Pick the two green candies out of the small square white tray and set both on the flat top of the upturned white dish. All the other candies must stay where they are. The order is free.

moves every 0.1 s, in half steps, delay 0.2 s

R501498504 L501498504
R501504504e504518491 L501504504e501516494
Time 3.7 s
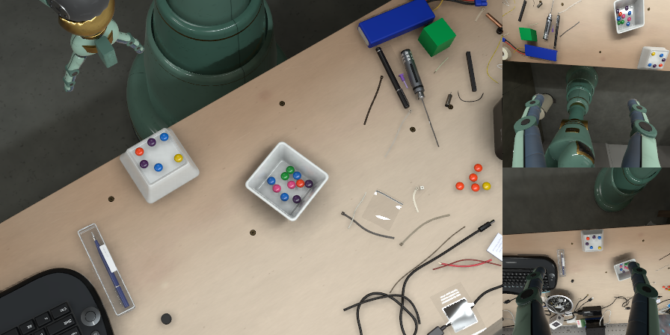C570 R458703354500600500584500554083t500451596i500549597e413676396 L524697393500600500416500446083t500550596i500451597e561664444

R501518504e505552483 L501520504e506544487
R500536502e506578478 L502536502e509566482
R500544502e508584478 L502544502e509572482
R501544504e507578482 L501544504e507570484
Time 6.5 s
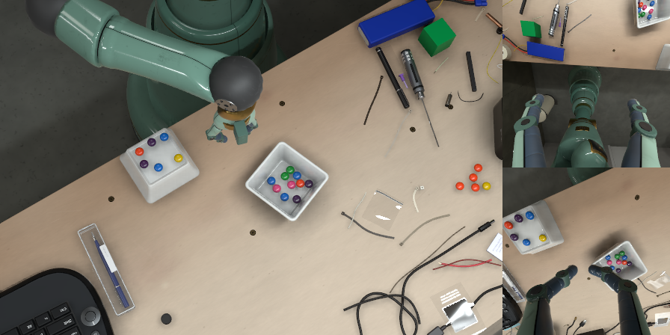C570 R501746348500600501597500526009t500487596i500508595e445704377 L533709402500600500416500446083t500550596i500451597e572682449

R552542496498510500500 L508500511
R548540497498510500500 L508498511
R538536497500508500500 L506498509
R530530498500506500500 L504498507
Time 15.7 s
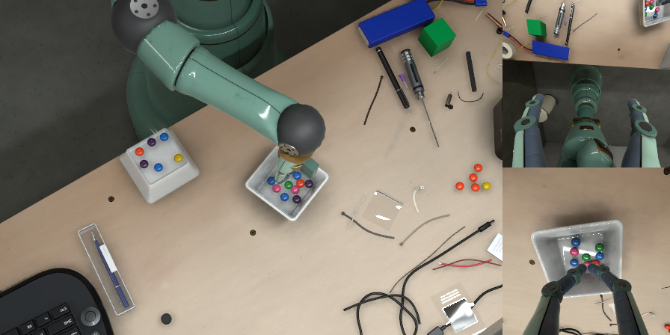C570 R519762340500600500567500574017t500486601i500514600e468713377 L536709405500600501416500446083t500550596i500451597e575682451

Rt500483495
hold
hold
Rt500502499i500495499
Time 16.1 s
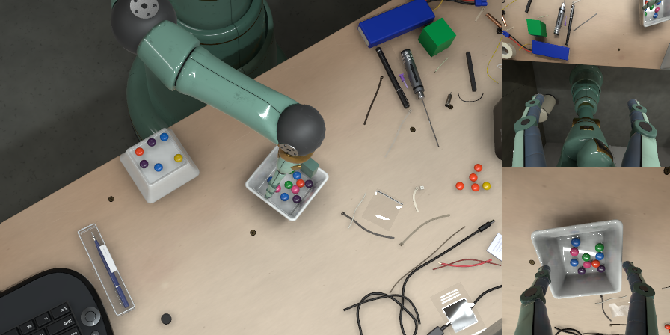C570 R519762340500600500567500574083t500452597i500547598e468713377 L536709405500600501416500446083t500550596i500451597e575682451

Rt500512496i500489496
Rt500512495i500489495
Rt500512492i500488490
Rt500512490i500489490
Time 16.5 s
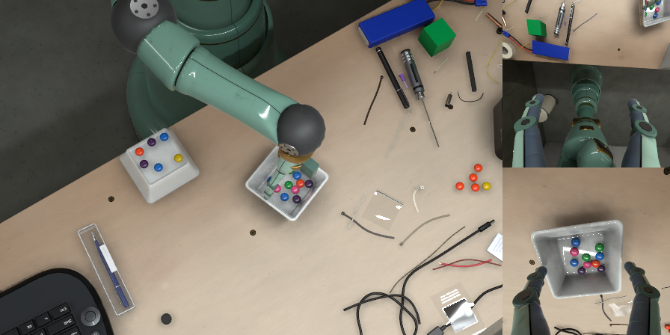C570 R519762340500600500567500574070t500458595i500540596e468713377 L536709405500600501416500446083t500550596i500451597e575682451

Rt500512492i500490492
Ri500490496
Rt500509499i500490499
Rt500512500i500488500
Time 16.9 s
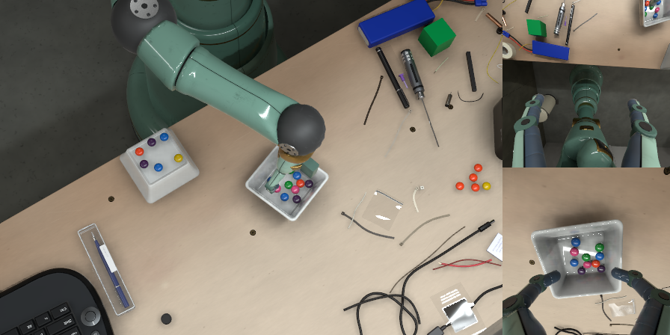C570 R519762340500600500567500574042t500473585i500526585e468713377 L536709405500600501416500446083t500550596i500451597e575682451

Rt500511498i500495498
Rt500503500i500497500
Rt500498500i500497500
Rt500497501
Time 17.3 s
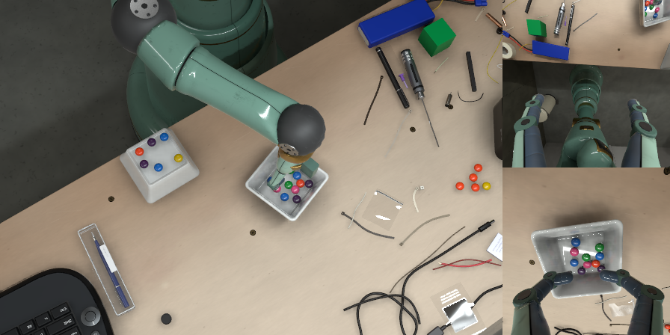C570 R519762340500600500567500574020t500485584i500516584e468713377 L536709405500600501416500446083t500550596i500451597e575682451

Rt500501500
Rt500503499i500494498
Rt500509495i500486492
R498498502500496500500t500502499i500496498
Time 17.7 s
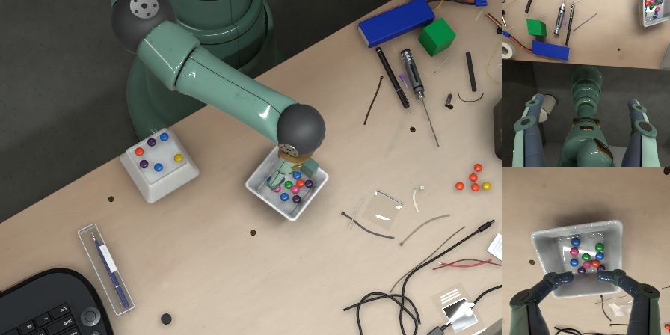C570 R519762340500600500567500574019t500484584i500514585e468713377 L536709405500600501416500446083t500550596i500451597e575682451

R498498502500474498500t500500502i500504502
R501498504499452496500t500497503
R500498502499442494500
R500498502499438494500
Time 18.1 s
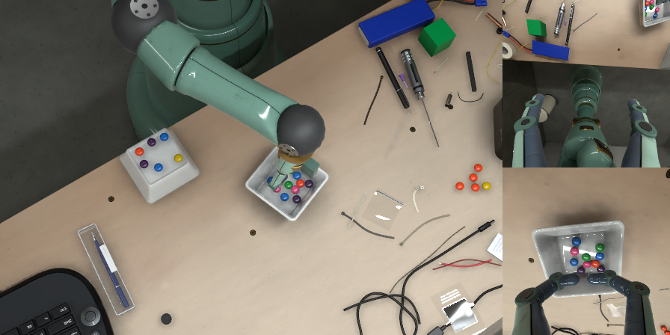C570 R519762340501600500557499582011t500487584i500509583e467713377 L536709405500600501416500446083t500550596i500451597e575682451

R501498504499438494500
R501498504499438494500
R500498502497438495500
R500498502497444495500
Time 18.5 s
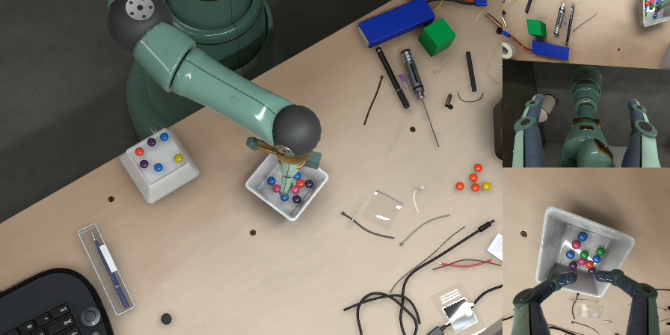C570 R520762340505600501515498599016t500486584i500513585e466713377 L536709405500600501416500446083t500550596i500451597e575682451

R498498502497466496500
R498498502498488500500
hold
R501496504500500500500
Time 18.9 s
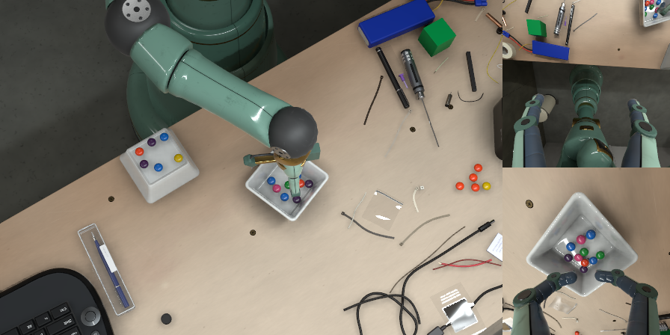C570 R520762340507600501482500598016t500486584i500513585e465714376 L536709405500600501416500446083t500550596i500451597e575682451

hold
hold
hold
R498512502
